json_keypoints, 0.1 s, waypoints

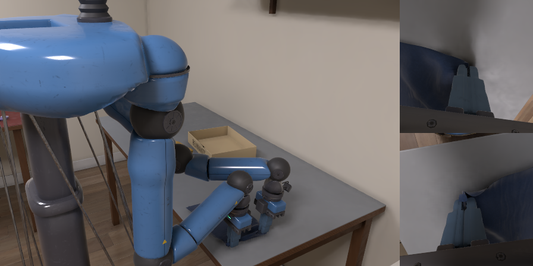R 354 -151 813, 0 8 -100, 0 100 8, 4. L 480 -156 819, -10 6 -99, 0 -100 -6, 2. Base. Camera -209 -846 1553, 49 78 -38, 85 -53 1
{"right": {"points": [354.1, -160.0, 932.9, 354.3, -163.1, 812.3, 354.3, -138.8, 814.1]}, "left": {"points": [491.7, -162.7, 937.7, 479.8, -166.9, 817.9, 479.7, -145.2, 819.1]}, "base": [0.0, 0.0, 0.000]}

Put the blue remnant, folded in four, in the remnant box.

{"right": {"points": [355.1, -162.4, 930.9, 355.1, -165.1, 810.2, 355.4, -138.6, 812.5]}, "left": {"points": [492.3, -163.2, 937.4, 480.3, -166.5, 817.6, 480.2, -146.6, 818.7]}, "base": [0.2, -0.6, 0.000]}
